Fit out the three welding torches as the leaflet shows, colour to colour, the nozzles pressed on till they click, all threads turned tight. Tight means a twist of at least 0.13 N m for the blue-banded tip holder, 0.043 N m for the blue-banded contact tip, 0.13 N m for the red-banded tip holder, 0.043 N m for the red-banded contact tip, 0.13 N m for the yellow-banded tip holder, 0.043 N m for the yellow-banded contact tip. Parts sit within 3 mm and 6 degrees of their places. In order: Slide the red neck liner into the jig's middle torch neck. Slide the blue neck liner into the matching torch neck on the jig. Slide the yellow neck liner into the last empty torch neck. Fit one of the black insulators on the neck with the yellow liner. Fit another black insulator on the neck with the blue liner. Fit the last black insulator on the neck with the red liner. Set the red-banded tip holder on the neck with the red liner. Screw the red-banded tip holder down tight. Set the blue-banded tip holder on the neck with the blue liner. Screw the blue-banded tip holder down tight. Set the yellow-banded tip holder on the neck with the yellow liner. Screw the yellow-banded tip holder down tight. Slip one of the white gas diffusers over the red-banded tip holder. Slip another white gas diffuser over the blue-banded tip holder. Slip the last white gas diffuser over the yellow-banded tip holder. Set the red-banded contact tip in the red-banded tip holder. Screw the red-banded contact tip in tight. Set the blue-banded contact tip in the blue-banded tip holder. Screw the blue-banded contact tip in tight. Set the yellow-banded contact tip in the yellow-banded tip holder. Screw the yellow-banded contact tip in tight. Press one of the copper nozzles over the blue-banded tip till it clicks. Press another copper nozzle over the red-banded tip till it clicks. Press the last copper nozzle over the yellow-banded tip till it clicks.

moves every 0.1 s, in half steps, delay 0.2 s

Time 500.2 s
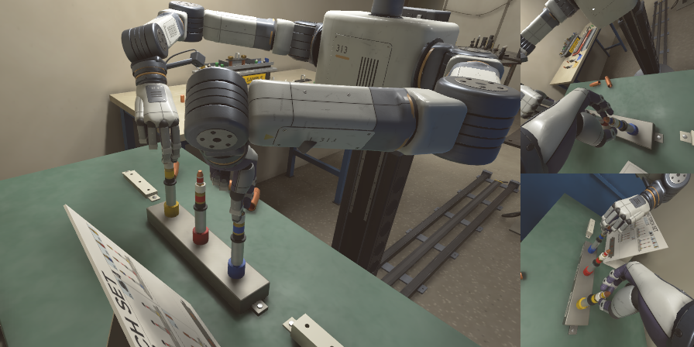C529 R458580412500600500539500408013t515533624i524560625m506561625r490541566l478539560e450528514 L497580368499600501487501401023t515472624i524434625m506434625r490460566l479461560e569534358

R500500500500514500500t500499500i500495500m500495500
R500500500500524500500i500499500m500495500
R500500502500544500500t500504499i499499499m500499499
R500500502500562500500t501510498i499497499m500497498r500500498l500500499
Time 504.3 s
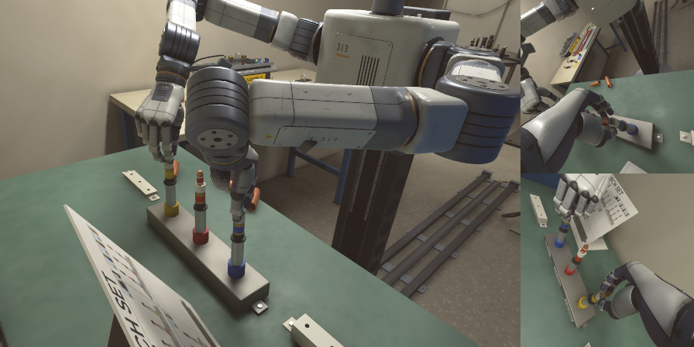C529 R459580412499600500487500401015t516532624i524562625m506562625r490540566l479539559e452513516 L497580368499600501487501401023t515472624i524434625m506434625r490460566l479461560e569534358

R498500500500434500500
R500500500500452500500
R502500498500476500500
hold
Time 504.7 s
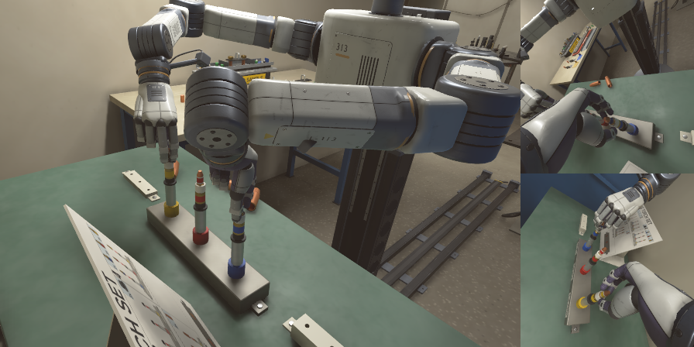C529 R458580412500600500533500406015t515532624i524562625m506562625r490540566l479539559e450525516 L497580368499600501487501401023t515472624i524434625m506434625r490460566l479461560e569534358

hold
Rt500501500i500499500m500499500
Rt500504500i500495500m500495500
hold
R500500500500502500500t499504500i500495500m500495500
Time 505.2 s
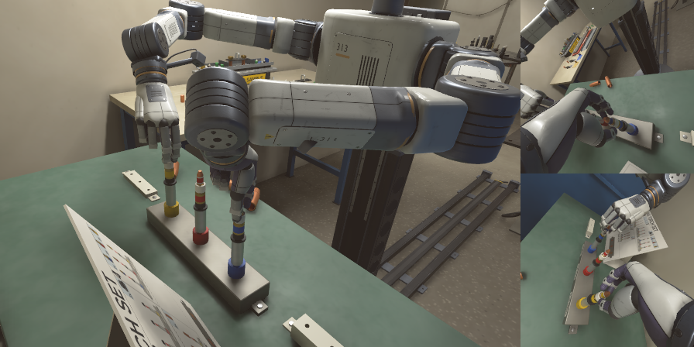C529 R458580412500600500539500408014t516532624i524562625m506562625r490540566l479539559e450527514 L497580368499600501487501401023t515472624i524434625m506434625r490460566l479461560e569534358

R500500502500506500500t499504500i500494500m500495500
R500500502500514500500t500499500m500495500
R500500500500524500500t500502499i499498499m500499499
R500502502500544500500t501507497i498497498m500497497r500500499l500500499
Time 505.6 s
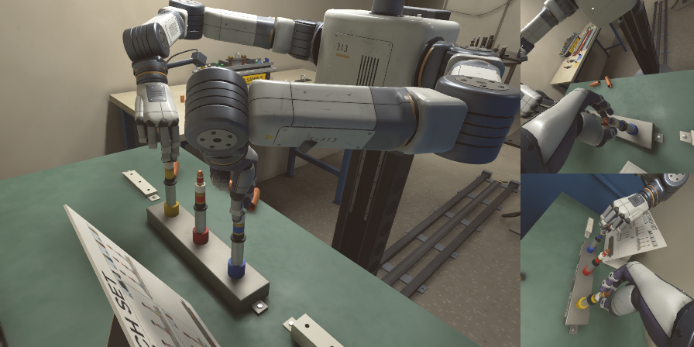C529 R458580412500600500536500407005t515536625i525556626m506556626r490540566l479539559e450526515 L497580368499600501487501401023t515472624i524434625m506434625r490460566l479461560e569534358

R500500502500564500500t501513496i498496498m500496497r500500497l500500497
R500500502500574500500t501509497i499497498l501500497
R500500500500576500500t502507498i499496498r500500497e506468494
R500500500500582500500r500500497l501501498e504484482
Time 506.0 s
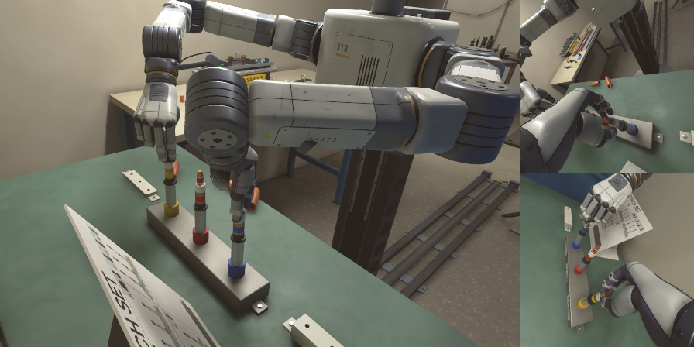C529 R459580412500600500502500400003t514538623i524555625m506557625r490540564l478540557e450522517 L497580368499600501487501401023t515472624i524434625m506434625r490460566l479461560e569534358

R500500498500588500500t504506498m499494497l500500498
R498500498500592500500i499497499m499493497r500500497l500500498
R500498498500594500500t505506498r500500497l500500498
R498498498500594502500e514484424
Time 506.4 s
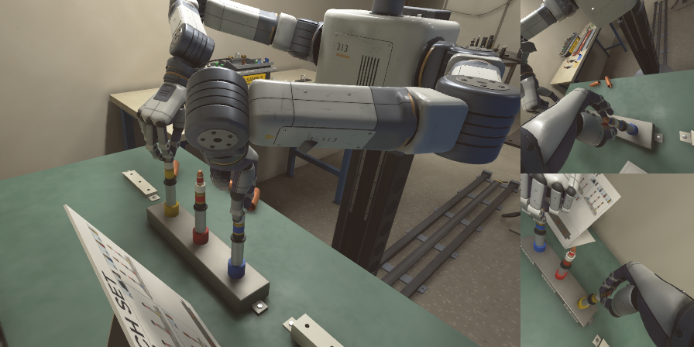C529 R459580412500600500447500415003t513538623i524554625m506557625r491540561l479540555e451517514 L497580368499600501487501401023t515472624i524434625m506434625r490460566l479461560e569534358

R498500500500594502500i499498500r499501498l500501498
R498500500500594500500e522488418
R500500500502594498500t503510498i499497499r500501498l500501498e530484413
R500500498502592500500t504511497i499496498r500501499
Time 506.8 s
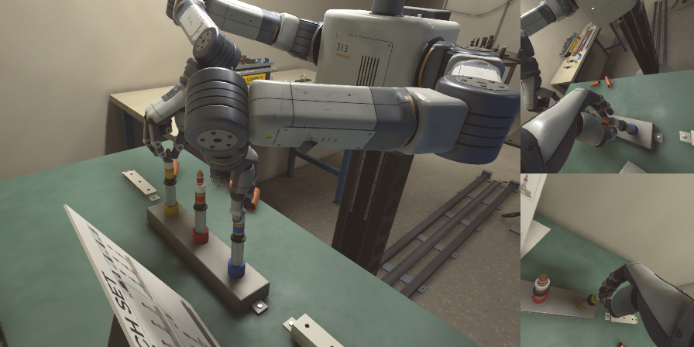C529 R459580412500600499406499465003t514537624i524555625m506555625r490541558l479541552e454515500 L497581368499600501487501401023t515472624i524434625m506434625r490460566l479461560e569534358

R500500500502594500500t503509498i499497499m500497499r500501499l500501499e532502419
R500502500502584500500t505509497r500502499e531498435
R500502500502570500500t506510497i499497499m500495498e535482443
R500500500500546500500t505508498i499498499m500495498e527478463
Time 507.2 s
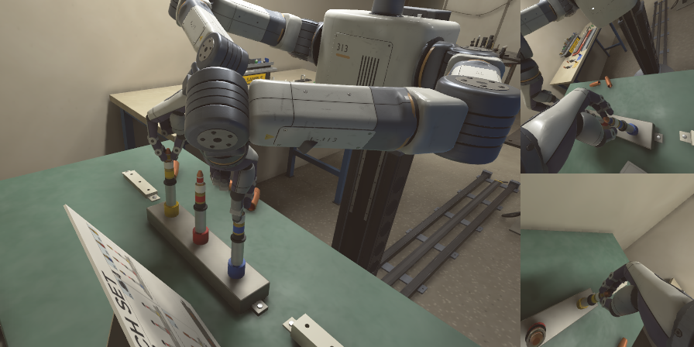C529 R459580411500600500404500529003t513537624i524554625m506556625r490542557l478542551e459514484 L497580368499600501487501401023t515472624i524434625m506434625r490460566l479461560e569534358

R498500500500522500500t505509497i499497498m500495497
R498500502t505507498i499498499
Rt504507498
R500500502t503509498 Lt500502500i500499500m500498500
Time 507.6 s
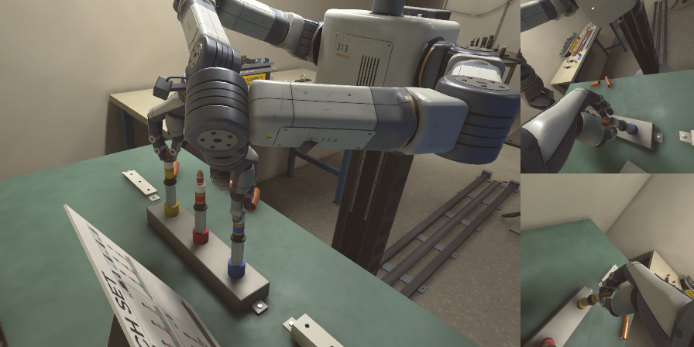C529 R459580411500600500416500554002t515537624i524554624m506556625r490543556l478542551e464511476 L497581368499600501487501401023t515472624i524434625m506434625r490460566l479461560e569534358

Rt501504499i500499500m500497499 L500494502t500508500i500493500m500493500
Rt499500500i500500499m500501500 L502486502498502500500m500493500
Rt500498500i500502500m500502500 L502472502498500500500
Rt500496500i500505500m500505500 L500458502498494502500
Rt500492499i501509500m500509500r500499502l500499502 L500450508500484504500
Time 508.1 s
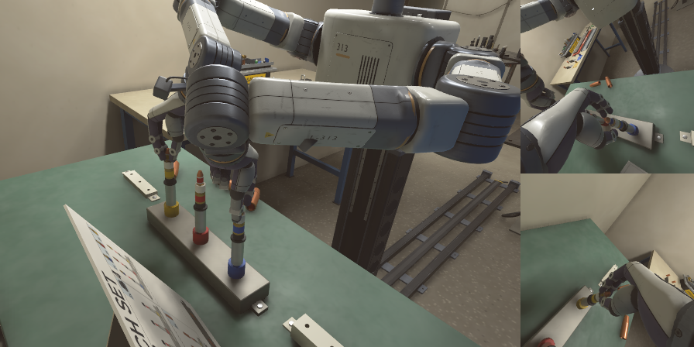C529 R459580411500600500416500554004t515537624i524554625m506556625r490543556l478542551e464511476 L497579368499600501487500401034t515478625i524429625m506429625r490460566l479461560e569533358

Rt500492499i500509500r500499504l500499503 L502450518500474508500
R502496498t500495500m500504500r500497505l501498506 L507468540500460512500e567484473
R500490498r500498506l500499504 L509494562498450518500
R500480500500496500500i500500501r500500504l500500503 L514528586496442520500
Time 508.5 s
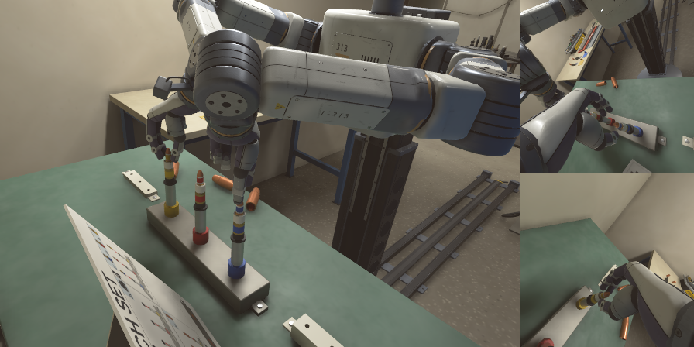C529 R459580412500600500415500553019t515530624i525563624m506564625r490542558l478541552e464511476 L497570370497600500496500400038t515480624i524427625m506427625r490460566l479461560e573530356

R500472502500492500500r500500504l500500502 L514552602494440520500
R498472504500482500500 L512564606494444518500
R494476506500474500500 L510566602494448516500
R492482506500466500500r500500501l500500501 L510562596492452516500
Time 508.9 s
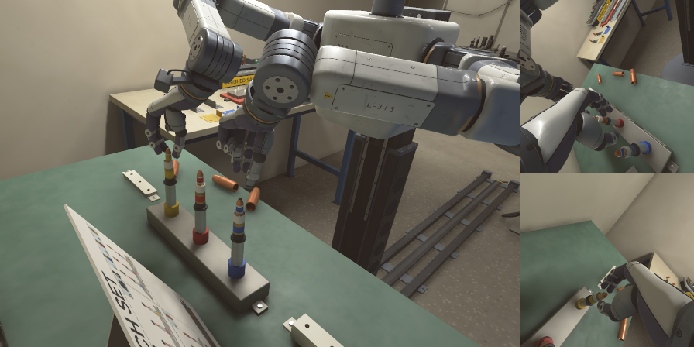C529 R459576411500600500414500551023t515528624i524565625m506565625r490541564l478540557e464509477 L499574385486599492534498406038t515480624i524427625m506427625r490460566l479461560e590530350

R492488506500460500500e487482536 L510558590492454514500
R494492506500458500500e485486540 L510552584492458512500
R492494508500454500500l501499501e485486544 L510554586490458510500
R492496508500450500500e491496528 L508560594488454510500e406564526
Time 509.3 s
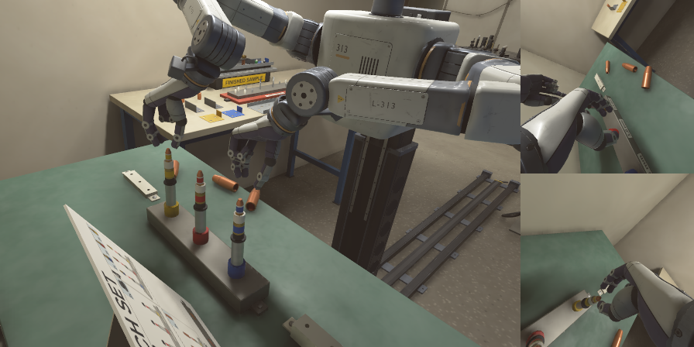C529 R458572412500600500405500531022t515528624i524565626m506565625r490540566l478540558e462506483 L501586404480596480565498424038t515480624i524427625m506427625r490460566l479461560e593528350

R490494510498444500500 L504564602486448512500
R490496512498440498500 L504568604484444510500
R488494512498436498500 L504568604482446508500
R488494512500436500500e481506572 L504560588484454506500
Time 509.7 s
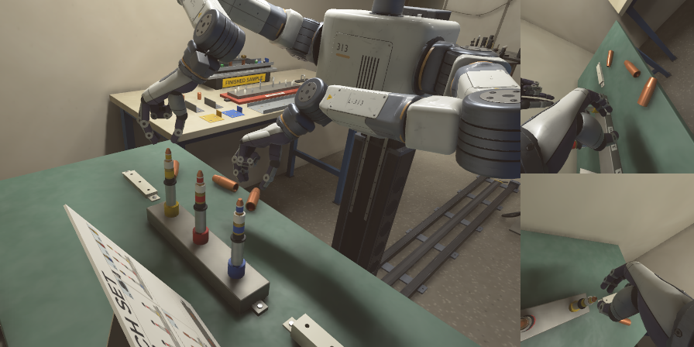C529 R456571414500600501400500496022t515528624i524565626m506565625r491540566l479539559e459504493 L503598422482593467586498448038t515480624i524427625m506427625r490460566l479461560e575538355

R490492512500436500500e485508572 L503552566488464504500
R492492510500436500500e487512572 L505538538492478502500
R492492508498436500500e487522568 L502524518494490500500
R490494510498434500500e489524566 L500512506
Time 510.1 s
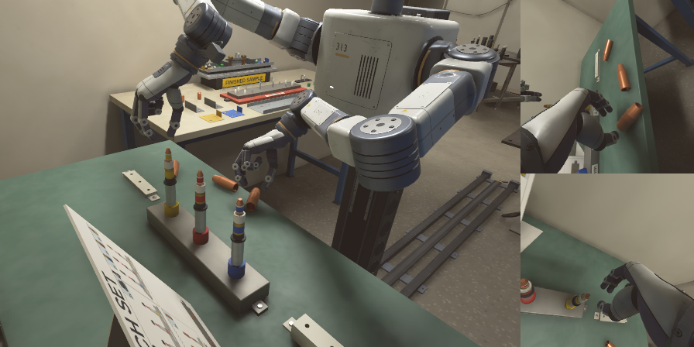C529 R454570417500600501412500452022t515528624i524565626m506565625r491540566l479539559e455505508 L504610439491588454598499479038t515480624i524427625m506427625r490460566l479461560e550556375

R488494510500436500500e493520556
R488494510500442500500e495520548 L500502500500500500500
R492494508498450500500e497518534
R494498506498464500500
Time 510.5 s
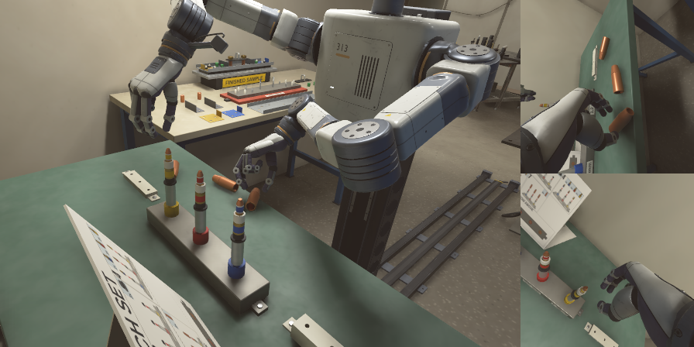C529 R452569419500600500442500418022t515528624i524565626m506565625r491540566l479539559e453510520 L504613442493587451599499483038t515480624i524427625m506427625r490460566l479461560e547559380

R496498502500476500500
hold
R500500500500496500500
hold
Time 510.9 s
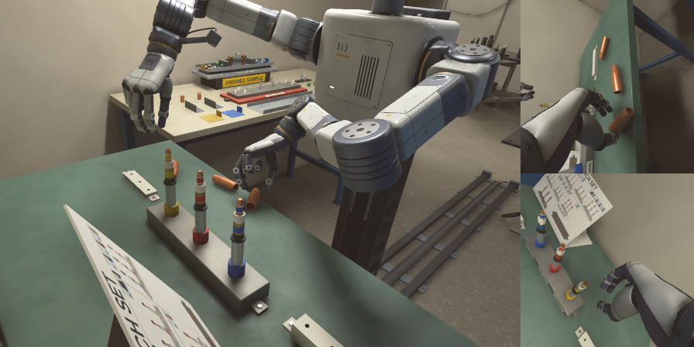C529 R451568420500600500466499406022t515528624i524565626m506565625r491540566l479539559e452512525 L504613442493587451599499483038t515480624i524427625m506427625r490460566l479461560e547559380

hold
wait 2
L500504500
L500510498500500502500
L500518498
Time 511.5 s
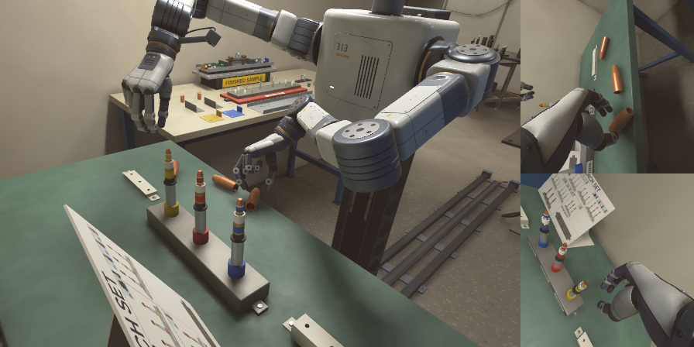C529 R451568420500600500468499405022t515528624i524565626m506565625r491540566l479539559e452513526 L504613442493587451599499483038t515480624i524427625m506427625r490460566l479461560e547559380

L500524498500500502500
L500526500
L500524500
L500518502
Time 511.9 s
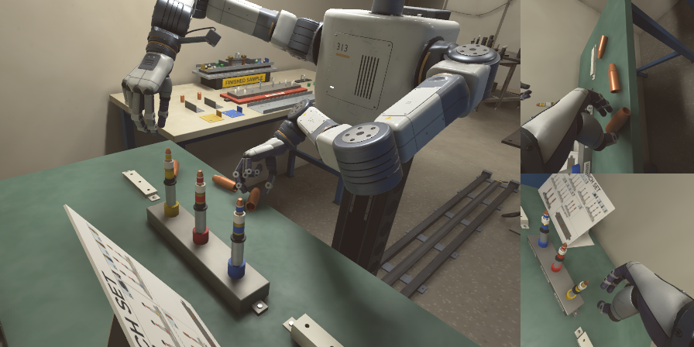C529 R451568420500600500468499405022t515528624i524565626m506565625r491540566l479539559e452513526 L504617441492587451599500483038t515480624i524427625m506427625r490460566l479461560e548561380

L498512500
hold
L500502500
hold
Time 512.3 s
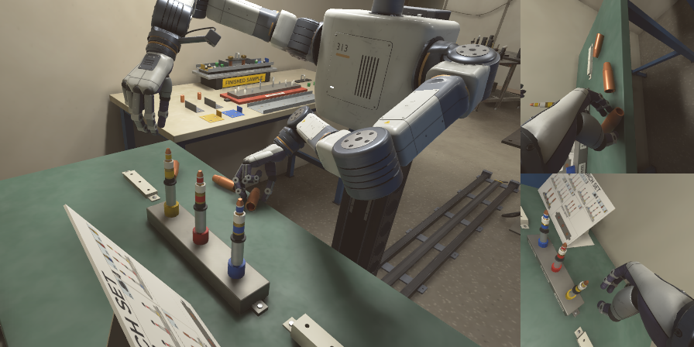C529 R451568420500600500468499405022t515528624i524565626m506565625r491540566l479539559e452513526 L504621442492587451599500483038t515480624i524427625m506427625r490460566l479461560e549563380

hold
hold
Lt500494500i500504500m500505500
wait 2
Lt500495500i500504500m500505500
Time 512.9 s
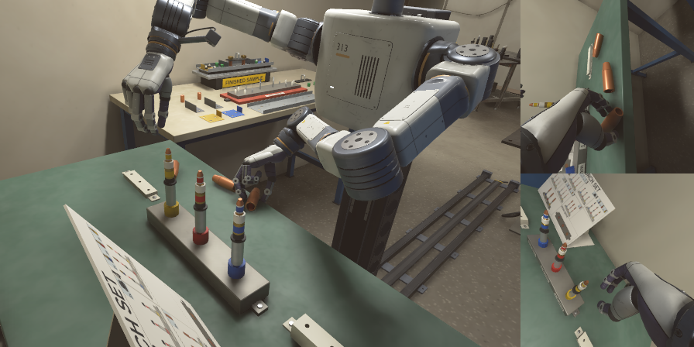C529 R451568420500600500468499405022t515528624i524565626m506565625r491540566l479539559e452513526 L504621442492587451599500483033t515477624i524429625m506429625r490460566l479461560e549563380

Lt500496500i500504500m500505500
Lt500496500
Lt500499500i500499500m500501500
Lt501484495i499506498m500507497r500500499l500499499
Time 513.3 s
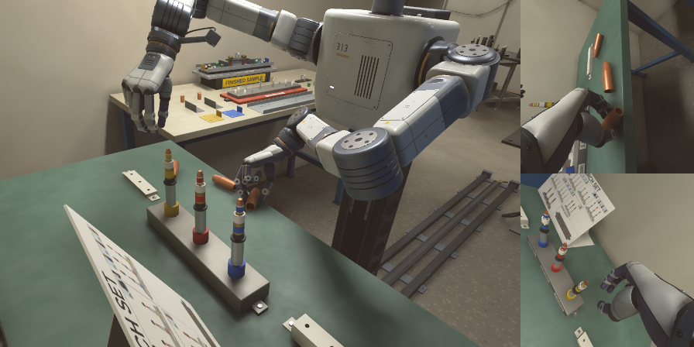C529 R451568420500600500468499405022t515528624i524565626m506565625r491540566l479539559e452513526 L504621442492587451599500483024t515473625i524433625m506434626r490460566l479461560e549563380

Lt503469488i498514496m500514494r500500497l500500497
Lt505459480i497520493m499520490l501500497
Lt505462481r500500497l501500497
Lt505462481i497520493m499521490r500500497l501499497
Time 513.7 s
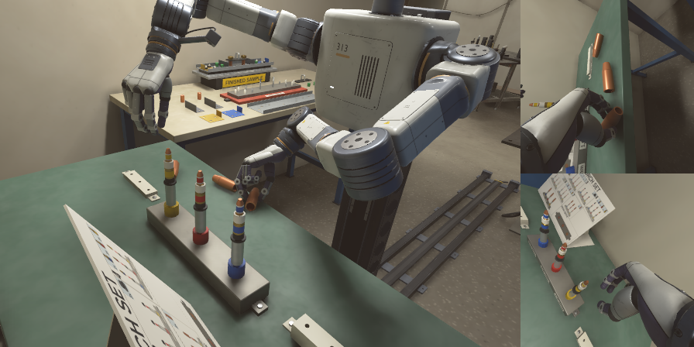C529 R451568420500600500468499405022t515528624i524565626m506565625r491540566l479539559e452513526 L504621442492587451599500483021t515470624i524434625m507434625r490460564l479461558e549563380

Lm500520491
Lr500500497l500500498
Lt504462481r500500497l500500498
hold
L500496498
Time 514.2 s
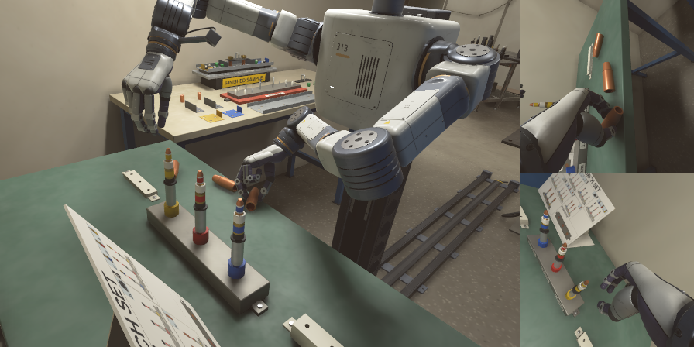C529 R451568420500600500468499405022t515528624i524565626m506565625r491540566l479539559e452513526 L504621441492587451599500483020t516469624i523434625m508435625r490460560l479460555e549563380

L500486494504500500500r500499498l500499498
L498466476512498500500e521474466
R500498500 L495450456524496498500e547460437
L493434428538494493500r499498499l500499499
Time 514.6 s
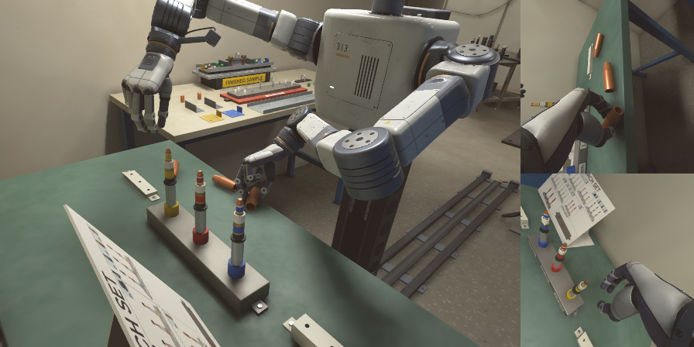C529 R451568420500600500468499405022t515528624i524565626m506565625r491540566l479539559e452513526 L504620441492587452599500483020t516469624i524434625m508435625r491460558l479460553e549562379

L492422406550494491500
L490414390558492493500
L492414384562492493500
L490416382564492493500
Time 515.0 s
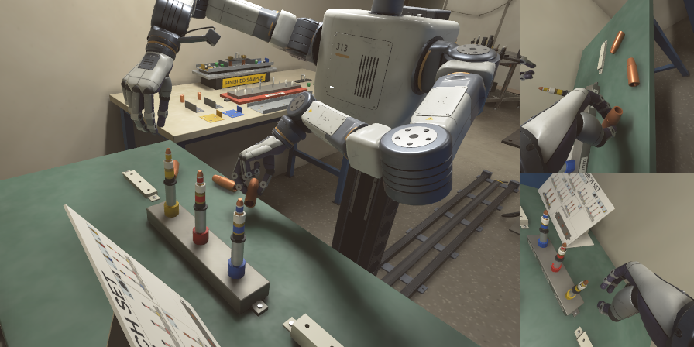C529 R451568420500600499468499405022t515528624i524565626m506565625r491540566l479539559e452513526 L503608429497596474599499486020t516469624i524434625m508435625r490458556l478459551e565553363

L488416384564492495500
L488416382566490497500
L488416382564490497500
L490418382564492499500
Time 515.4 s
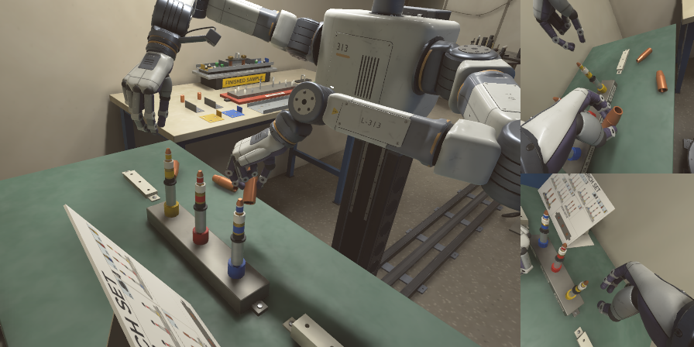C529 R451568420500600499468499405022t515528624i524565626m506565625r491540566l479539559e452513526 L501591408503598517600499492020t516469624i524434625m508435625r490458556l478458551e593545350

L490422386566492499500
L492432392564492499500
L492440398562494499500
L494460420550496501500
